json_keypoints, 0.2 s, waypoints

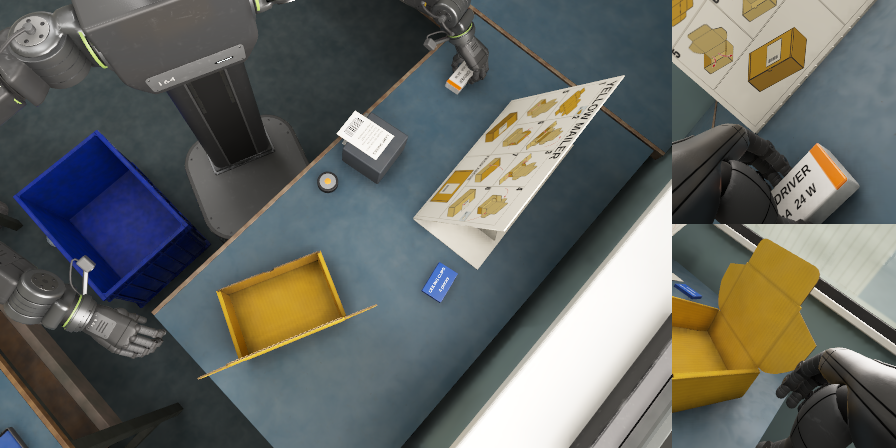R 529 -277 163, 15 29 -95, 81 51 29, 40, tips 12 13 105, 18 66 105, 3 66 106, -10 66 102, -23 67 92. L 222 621 21, -5 9 -99, -90 -43 0, 37, tips 13 -10 104, 18 -59 106, 3 -59 105, -10 -60 102, -23 -53 92. Base. Camera 704 27 1045, -24 11 -96, 41 91 1
{"right": {"points": [510.6, -311.6, 276.1, 504.4, -292.6, 154.0, 553.3, -261.7, 171.3], "thumb": [12.2, 12.7, 104.7], "index": [18.0, 65.6, 105.1], "middle": [2.9, 65.6, 105.5], "ring": [-10.2, 65.7, 102.5], "little": [-22.8, 67.4, 91.5]}, "left": {"points": [227.7, 610.0, 140.8, 196.6, 608.4, 21.5, 247.9, 633.1, 21.4], "thumb": [13.1, -9.6, 104.5], "index": [18.0, -59.0, 105.6], "middle": [3.3, -59.2, 105.4], "ring": [-10.3, -59.7, 102.0], "little": [-22.9, -53.4, 91.7]}, "base": [0.0, 0.0, 0.000]}

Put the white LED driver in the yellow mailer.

{"right": {"points": [510.6, -311.7, 276.0, 504.4, -292.6, 153.9, 553.3, -261.7, 171.2], "thumb": [12.3, 12.0, 104.6], "ring": [-10.2, 65.8, 102.4], "little": [-22.9, 67.5, 91.5]}, "left": {"points": [228.4, 608.8, 186.6, 204.1, 611.1, 67.3, 242.4, 629.0, 67.3], "thumb": [13.9, -29.4, 101.5], "index": [17.5, -46.5, 102.3], "middle": [3.4, -52.8, 103.4], "ring": [-10.3, -58.4, 101.4], "little": [-23.0, -53.3, 91.7]}}
